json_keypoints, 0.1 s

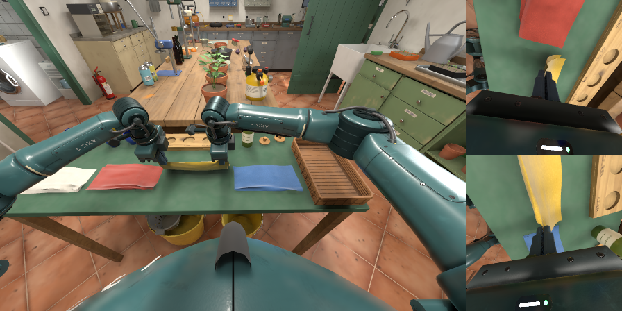R 488 40 896, 17 0 -99, 99 1 17, 3. L 485 246 896, 17 -1 -99, 99 1 17, 2. Base. Head 0 45. Camera 111 0 1296, 71 0 -71, 0 -100 0
{"right": {"points": [467.8, 40.5, 1014.2, 476.9, 40.1, 894.0, 499.1, 40.5, 897.8]}, "left": {"points": [465.0, 247.1, 1014.6, 496.0, 246.3, 898.1, 474.2, 246.1, 894.4]}, "base": [0.0, 0.0, 0.000], "head": [0.000, 0.785]}

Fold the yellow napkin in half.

{"right": {"points": [451.3, 40.6, 1005.7, 464.0, 40.3, 885.7, 488.5, 40.6, 890.9]}, "left": {"points": [448.1, 246.9, 1005.8, 485.3, 246.2, 891.1, 460.4, 245.9, 885.8]}, "base": [0.0, -0.1, 0.000], "head": [0.002, 0.783]}
